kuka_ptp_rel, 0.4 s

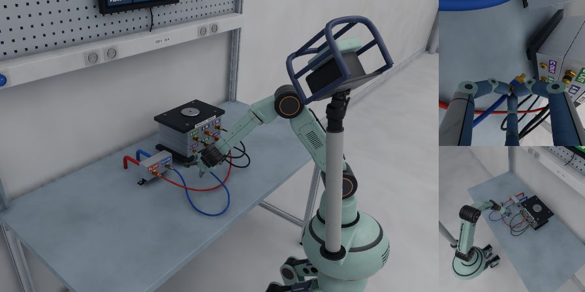R joints -29 23 107 108 -52 -31, 527 104 77, 54 -49 -69, 17 -73 66, 9, tips 0 -13 133, 10 6 129, -11 7 133. Torso joints 201. Base. Camera -280 1257 1009, 46 -73 -51, -83 -55 4

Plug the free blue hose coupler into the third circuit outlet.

PTP_REL {A1 10.10, A2 -0.77, A3 2.21, A4 -10.89, A5 12.18, A6 -4.59}
GRIP(0.3)
